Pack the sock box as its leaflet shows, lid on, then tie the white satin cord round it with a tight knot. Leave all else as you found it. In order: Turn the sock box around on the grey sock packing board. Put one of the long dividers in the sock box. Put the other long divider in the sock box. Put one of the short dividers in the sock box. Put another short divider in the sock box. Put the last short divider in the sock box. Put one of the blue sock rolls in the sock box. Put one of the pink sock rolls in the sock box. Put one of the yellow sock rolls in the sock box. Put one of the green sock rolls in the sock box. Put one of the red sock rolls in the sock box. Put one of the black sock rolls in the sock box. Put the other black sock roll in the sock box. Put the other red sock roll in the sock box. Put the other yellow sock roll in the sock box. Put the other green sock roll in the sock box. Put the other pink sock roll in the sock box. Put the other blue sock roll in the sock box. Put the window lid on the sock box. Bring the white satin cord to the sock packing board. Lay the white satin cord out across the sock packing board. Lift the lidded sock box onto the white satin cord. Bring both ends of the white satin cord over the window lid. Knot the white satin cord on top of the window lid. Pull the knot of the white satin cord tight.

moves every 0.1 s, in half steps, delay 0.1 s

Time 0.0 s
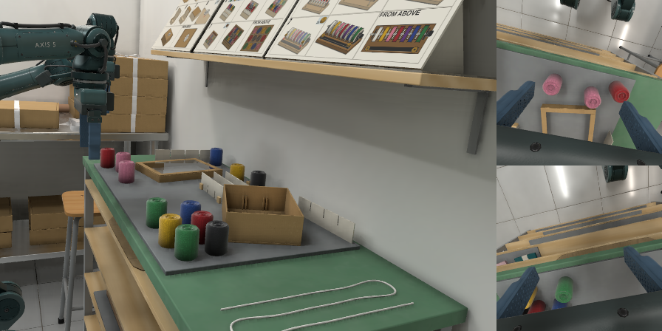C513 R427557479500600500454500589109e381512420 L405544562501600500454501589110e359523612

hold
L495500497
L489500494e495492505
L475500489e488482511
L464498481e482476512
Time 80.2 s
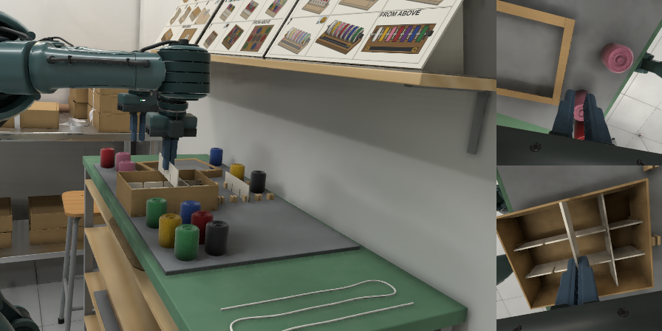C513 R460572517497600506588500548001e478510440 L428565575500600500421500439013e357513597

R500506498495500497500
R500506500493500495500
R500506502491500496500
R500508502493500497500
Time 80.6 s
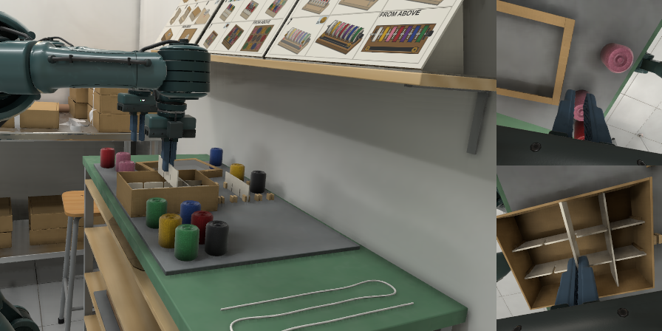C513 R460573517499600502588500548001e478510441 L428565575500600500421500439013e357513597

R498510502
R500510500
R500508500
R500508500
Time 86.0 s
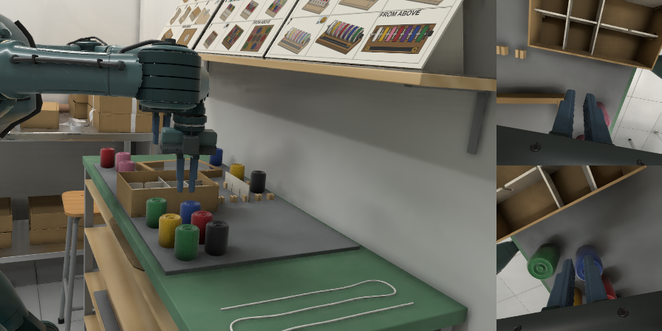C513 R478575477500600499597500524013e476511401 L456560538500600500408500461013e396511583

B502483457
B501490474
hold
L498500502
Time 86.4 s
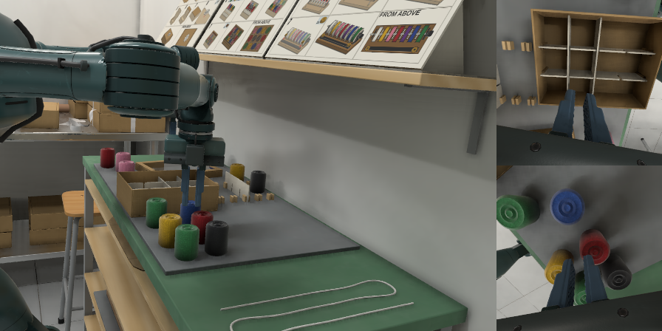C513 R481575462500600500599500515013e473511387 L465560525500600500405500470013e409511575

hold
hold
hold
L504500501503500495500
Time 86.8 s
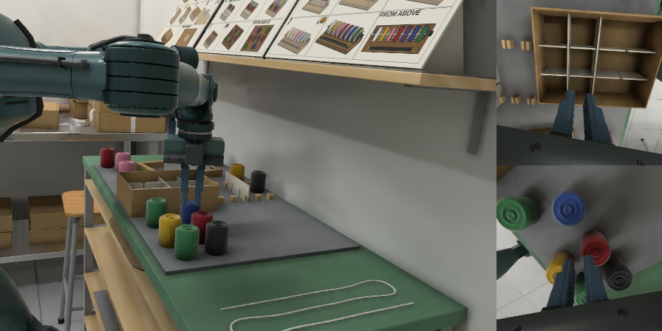C513 R481575463500600499599500515013e473511388 L464560526500600500405500469013e408511576

L507502507506500489504
L516504511509498482500
L528508517510496478509
L549516531512494477500
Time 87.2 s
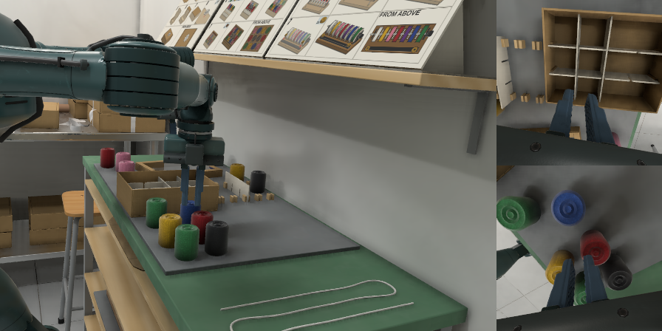C513 R481575463500600499599500515013e473511388 L468561528512599506406513468026e407511577

L570524545510492480510
L582528553508490478500
L584530555508490478500
L586530554506490480500
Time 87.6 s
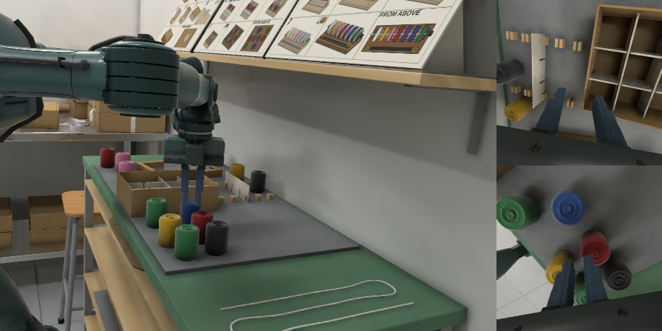C513 R481575463500600499599500515013e473511388 L484567538526596514412529463036e409514575

L583528551504490487500
L568526544498490498500
L549522533492492510500
L531516520487496519500
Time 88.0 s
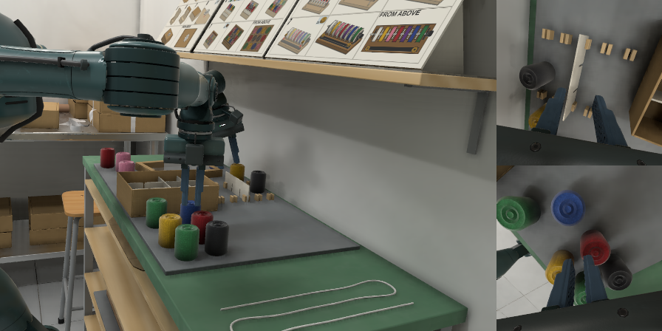C513 R481575463500600499599500515013e473511388 L499572548526595514415530457036e415517570

L516508511487498525500
L509506506485498527500
L507506505485498527500
L505504503488498523500
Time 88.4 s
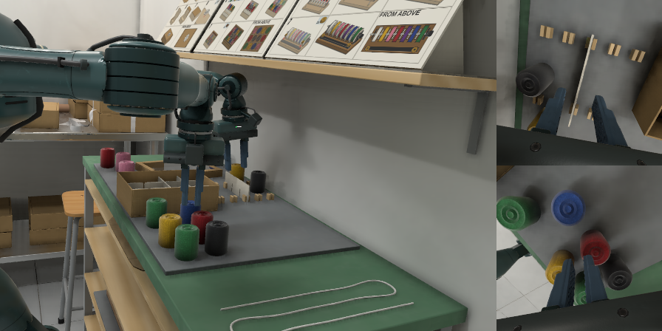C513 R481575463500600499599500515013e473511388 L501574550507600504412508453036e424518561

L502502502493498514500
L502502500497500507500
hold
L500500500500500500500
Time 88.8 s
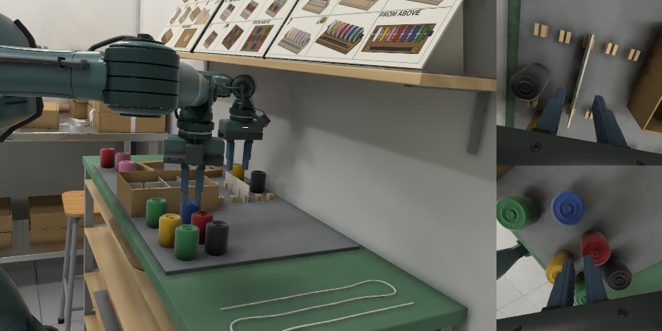C513 R481575463500600499599500515013e473511388 L502574549500600500412500453036e427518557

hold
L500502500500500500479
L502512502500502498500
L504524501
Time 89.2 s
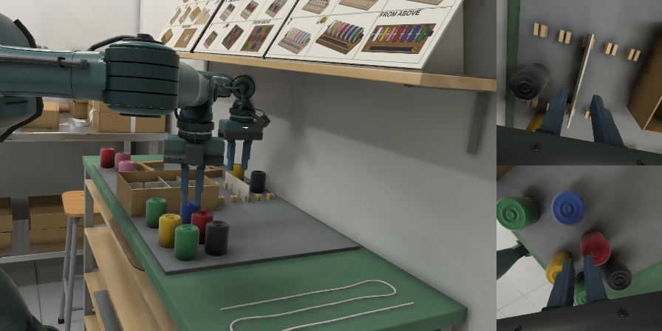C513 R481575463500600499599500515013e473511388 L502575550500600500411500453021e427519556

L502536502
L502542500
L500538500
L500530500
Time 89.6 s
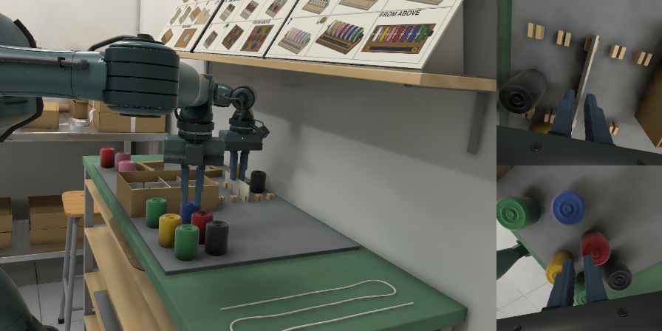C513 R481575463500600499599500515013e473511388 L502583550500600500411500454015e427523555

L500518500
hold
hold
L500498500500502500486
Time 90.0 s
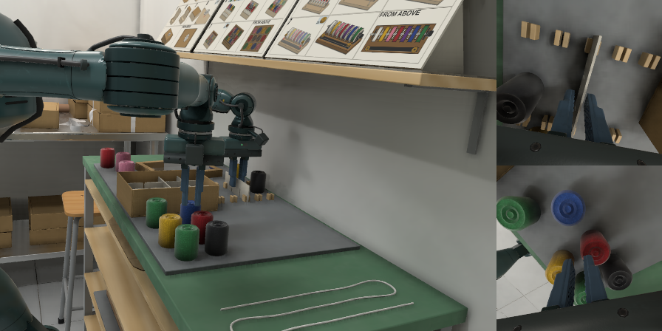C513 R481575463500600499599500515013e473511388 L502586550500600500411500454015e427524555

hold
hold
hold
hold
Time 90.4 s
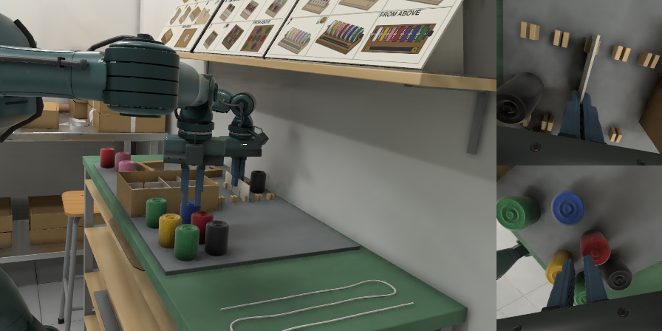C513 R481575463500600499599500515013e473511388 L502585550500600500411500454001e427524555

hold
L500488500
L500474500502500500500
L500464500503500495500
L498462500504500491500
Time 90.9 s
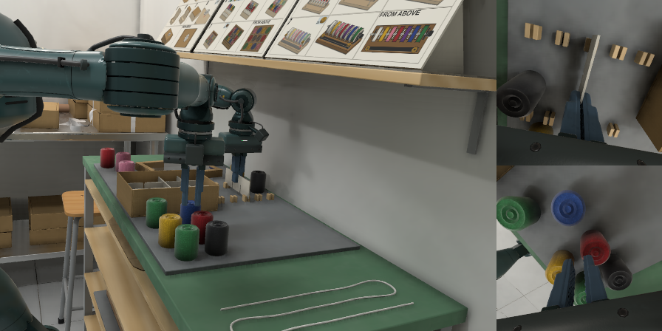C513 R481575463500600499599500515013e473511388 L502582550501600500411501454001e427522556

L498472498511500482500
L493484493515500473500
L481486485515500471500
L467478476513500473500
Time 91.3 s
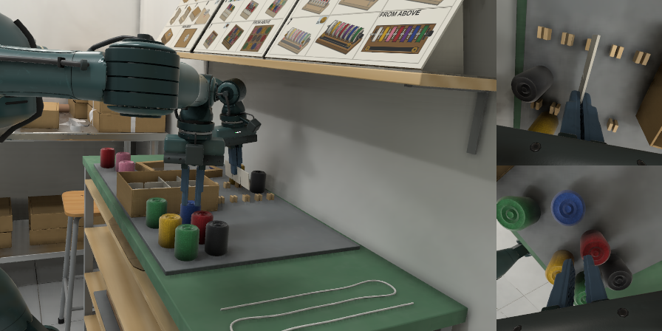C513 R481575463500600499599500515013e473511388 L500576548519598510413522455001e418519567

L447468460508498480500
L430462445504498489500e460472536
L419460439497500505500
L412462438491500518500
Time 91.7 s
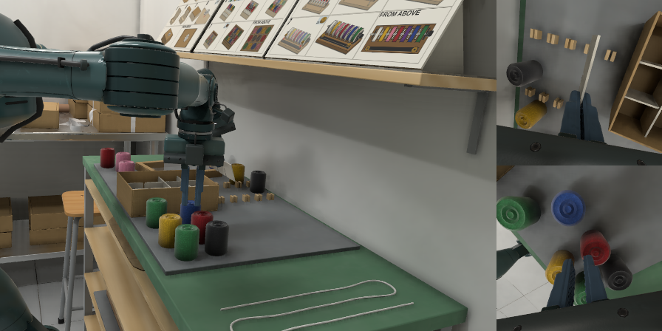C513 R481575463500600499599500515013e473512388 L489569540529595514416532456001e411515574

L408476435487500525500
L405492433485500525500
L403500432485498527500
L405502431487498527500
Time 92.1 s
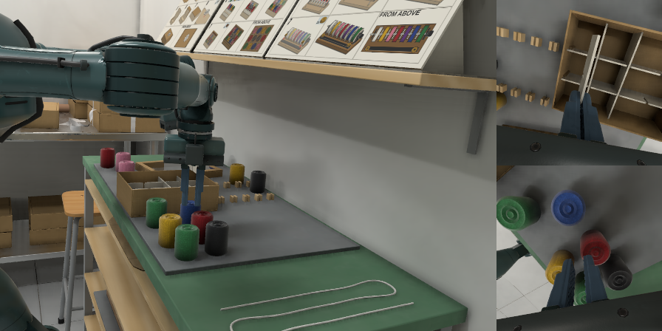C513 R481575463500600499599500515013e473512388 L469565526514599506413515453001e408513576

L411504434490500520500
L421508442492500512500
L443512460
L467512476
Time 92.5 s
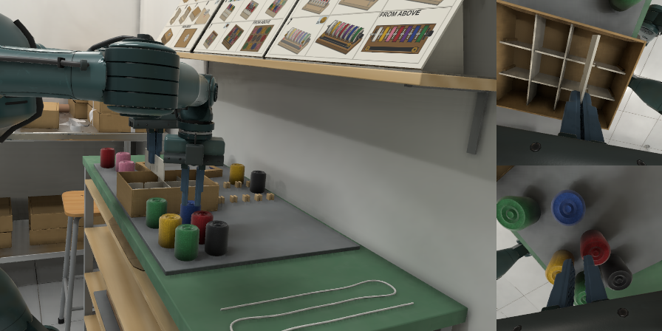C513 R481575463500600499599500515013e473511388 L450567513502600499412502452001e408515576

L486508489
hold
L500500498500500502500
hold
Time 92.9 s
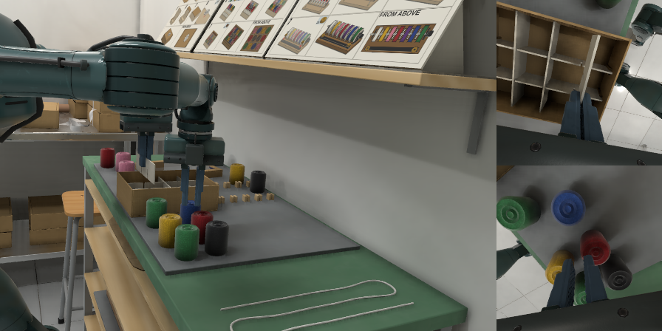C513 R481575463500600499599500515013e473511388 L448568511501600499412501452001e408515576

hold
hold
L502498500503502504500
L506498501507502505500
L508500500509502506500
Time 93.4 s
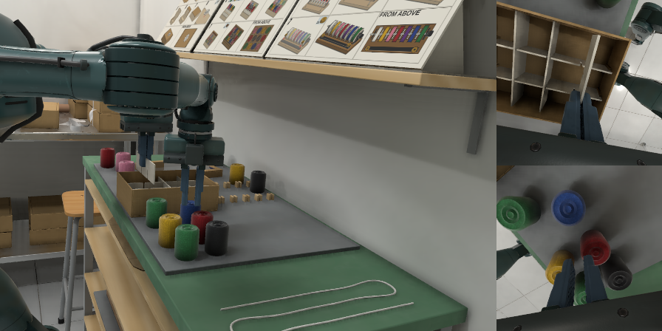C513 R481575463500600499599500515013e473511388 L448568511500600500412500452001e409515575

L508502500509502506500e521490484
L504506499e512494489
L502508500e502498498
L500508498
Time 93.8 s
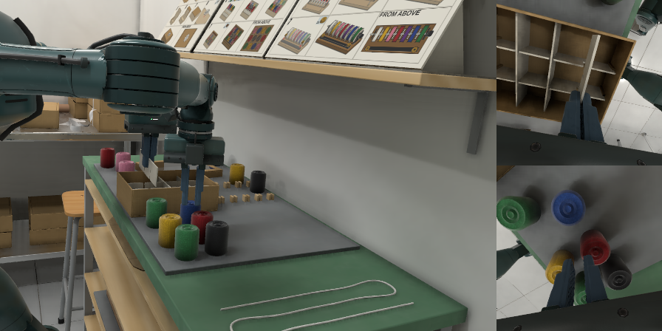C513 R481575463500600499599500515013e473511388 L450569511496600506412499453001e413514572

L501502496
L503500495
L503502495
L500504498498500498500
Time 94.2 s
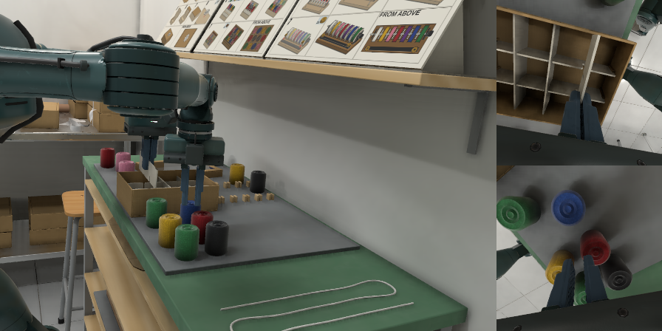C513 R481575463500600499599500515013e473512388 L450569511496600506412500453001e413514572

L498506500493500497500
L498506502491500496500
L498506502493500495500
L500508502495500497500
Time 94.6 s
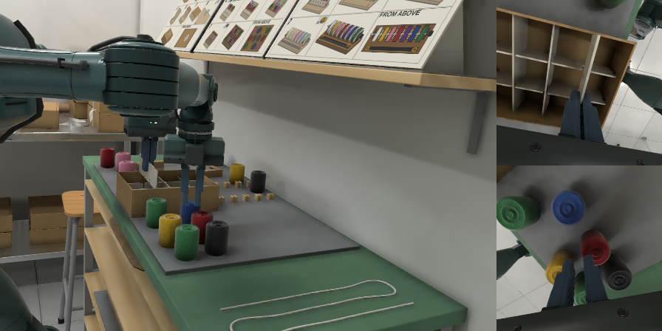C513 R481575463500600499599500515013e473512388 L450570511499600501412500453001e411515574

L500510502
L500510500498500500500
L500508500
L500508500
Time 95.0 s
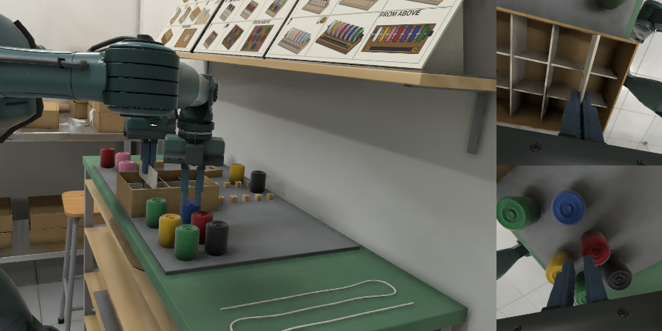C513 R481575463500600499599500515013e473512388 L450572511499600499412499453001e410517575

L500508500
L500508500
L498510500
L498512500
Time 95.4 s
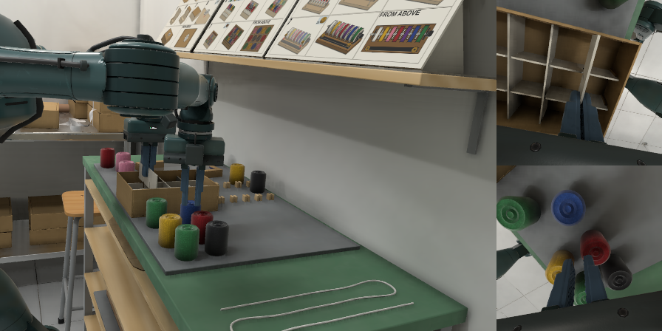C513 R481575463500600499599500515013e473512388 L450574511499600499412499453001e410517575

L500512500
L500512500
L500512500
L500510500
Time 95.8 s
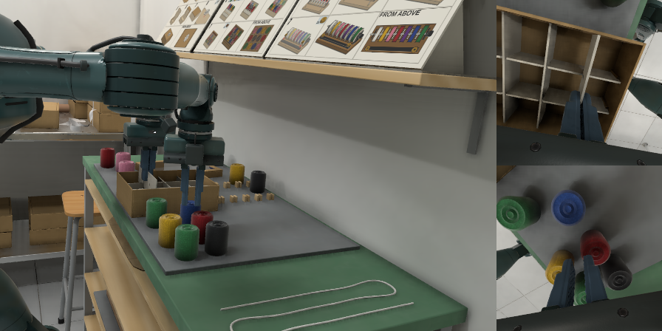C513 R481575463500600499599500515013e473512388 L450577511499600499412499453001e410519575

L500510500
L500512500
L500512500
L500512500
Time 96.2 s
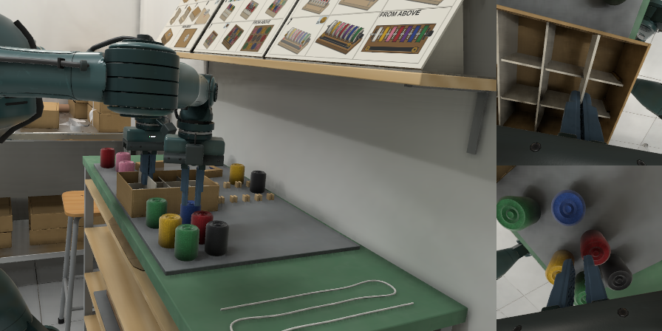C513 R481575463500600499599500515013e473512388 L450579511499600499412499453001e410520575

L500512500
L500512500
L500510500
L500512500
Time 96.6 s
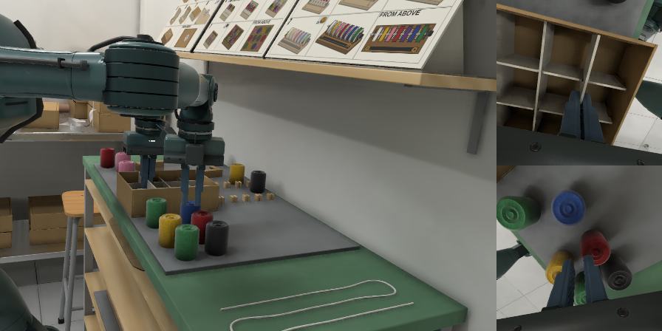C513 R481575463500600499599500515013e473512388 L450582511499600499412499453001e410521574

L500512500
L500512500
L500508500
L500504500
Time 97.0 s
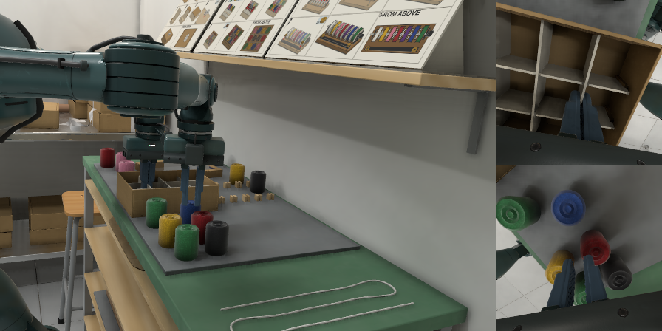C513 R481575463500600499599500515013e473512388 L450584511499600499412499453001e410522574

hold
hold
L500500500500500500514
L500500500500500500512
hold
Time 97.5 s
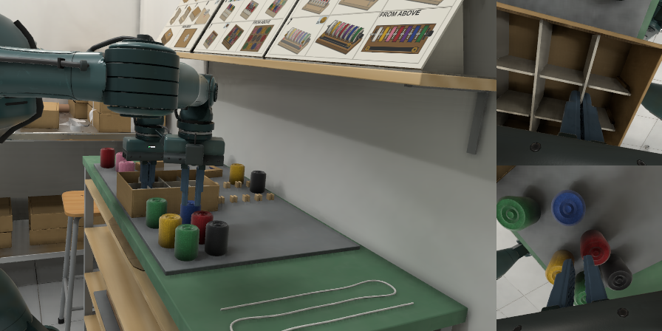C513 R481575463500600499599500515013e473512388 L450584511499600499412499453007e410522574

hold
hold
hold
L500488500
R500500500500500500504 L500474500500500500505
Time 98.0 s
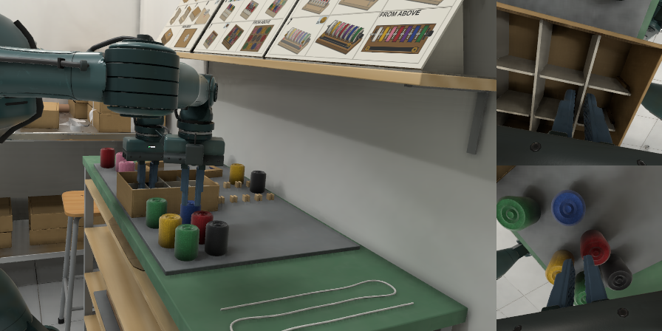C513 R481575463500600499599500515013e473512388 L450584511499600499412499453013e410522574

R499500504500494500500 L497450507
R500500508500488500513 L493434518500500500539
R499500515500480500500 L478440545
R498500519500472500518 L465456570500500500500
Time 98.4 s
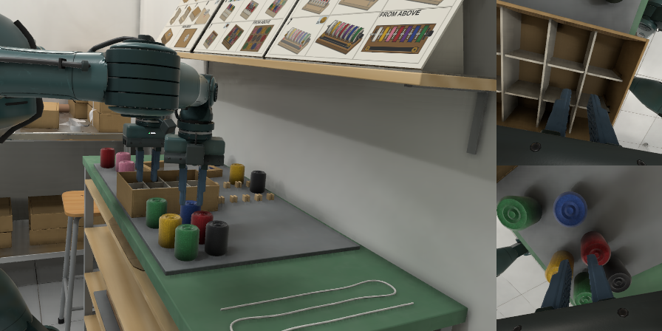C513 R481575464500600499598500521029e473512390 L449573513500600499411499454032e405517578

R498498523500466500500 L461468579
R498498523500466500518 L463474573
R498500521500466500500 L476482552502500500500e443484523
R498500521502466500500 L484488534
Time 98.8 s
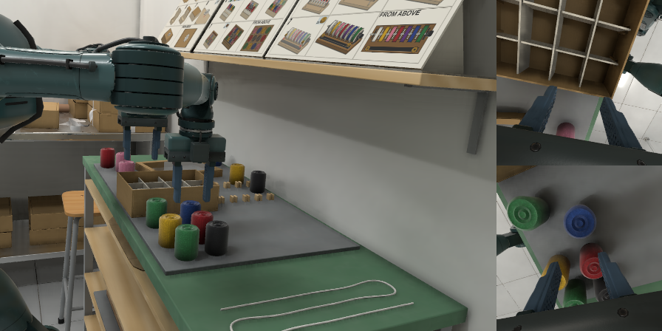C513 R480575469500600499590500544056e474512394 L441566529500600499412500453057e390514586

R500500522502466500500
R500500522500466500500
R498500521500466500500
R498500521500466500500
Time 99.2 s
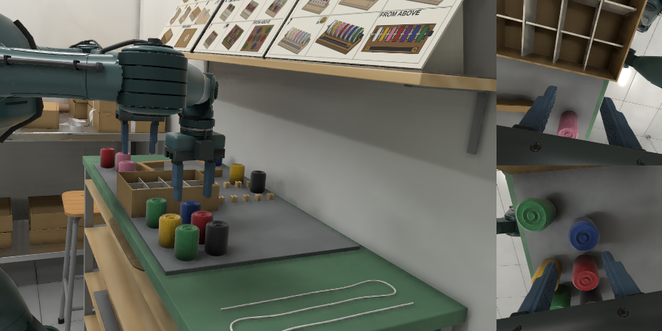C513 R480574473500600500578500563057e475512397 L440565532500600500412500453057e388513587

R498500523500466500500
R498500521500468500500
R499500515502476500500
R500500510502486500500
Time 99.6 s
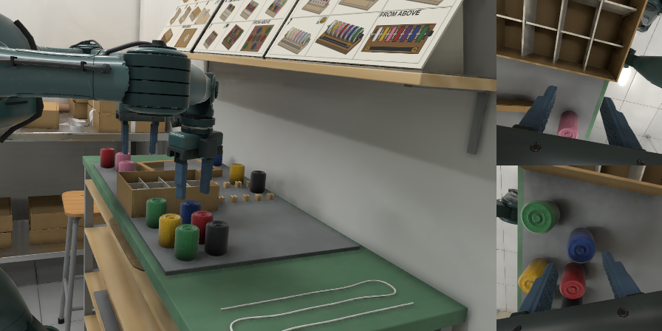C513 R480574477500600499559500581057e475513402 L440565532500600500412500453057e388513587

R501500506500494500500 L500500500
hold
hold
hold
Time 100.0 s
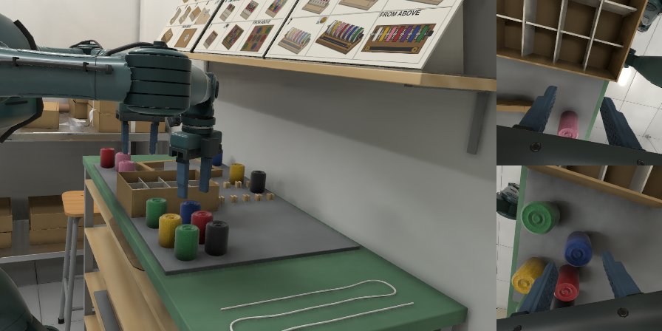C513 R480574479500600500554500584057e475513403 L440565532500600500412500453057e388513587

R496506501
R494514501
R494526501500498500500
R496532503
R498530502
